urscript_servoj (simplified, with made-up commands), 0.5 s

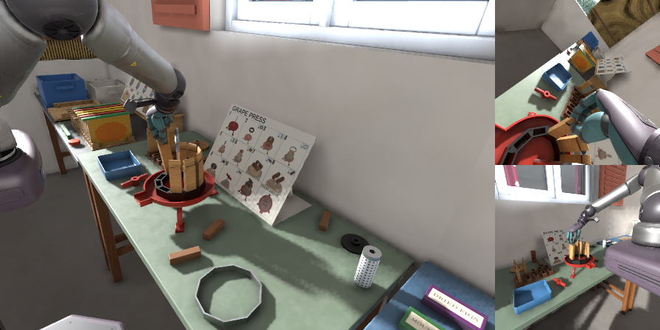R joints 58 58 69 111 -17 36 -87, 469 82 219, 17 9 -98, -3 100 8, 2, tips 15 38 124, 24 55 125, 6 55 125, -10 42 56, -22 41 51. Torso joints 740. Base. Camera 160 -727 569, 56 69 -46, 79 -61 5
servoj([1.0046, 1.0130, 1.2094, 1.9384, -0.2965, 0.6319, -1.5117])
rq_move(251)
set_thumb([0.015, 0.038, 0.124])
set_index([0.024, 0.055, 0.125])
set_middle([0.006, 0.055, 0.125])
set_ring([-0.010, 0.042, 0.056])
set_little([-0.022, 0.041, 0.051])
set_torso([0.740])
set_base([0.000, 0.000, 0.0000])

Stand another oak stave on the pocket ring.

servoj([0.9500, 1.0268, 1.1817, 1.8608, -0.2770, 0.7156, -1.4796])
rq_move(255)
set_thumb([0.017, 0.059, 0.116])
set_index([0.021, 0.044, 0.121])
set_middle([0.005, 0.045, 0.120])
set_ring([-0.010, 0.043, 0.056])
set_little([-0.021, 0.041, 0.051])
